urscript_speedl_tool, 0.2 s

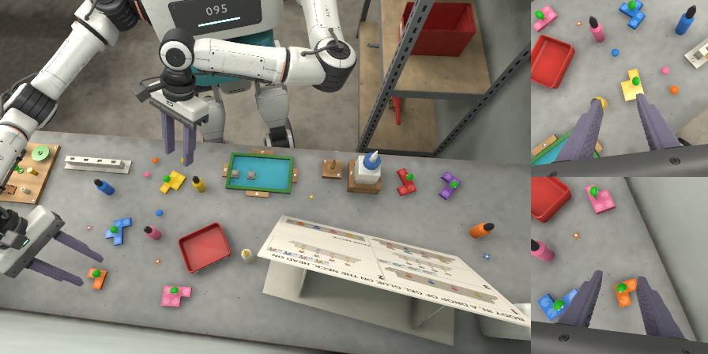R -447 720 102, 38 89 -26, -57 1 -82, 50. L -253 681 363, -24 90 -37, -81 3 58, 50. Base. Camera 1601, -6 92 40, 100 6 0

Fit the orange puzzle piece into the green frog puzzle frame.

speedl(in_tool([-0.012, 0.032, 0.023, -0.02, -0.04, 0.02]), a=5) # right
rq_move(155) # right
speedl(in_tool([0.072, 0.090, 0.156, -0.04, -0.03, -0.04]), a=5) # left
rq_move(156) # left
set_base([0.000, 0.000, 0.00])
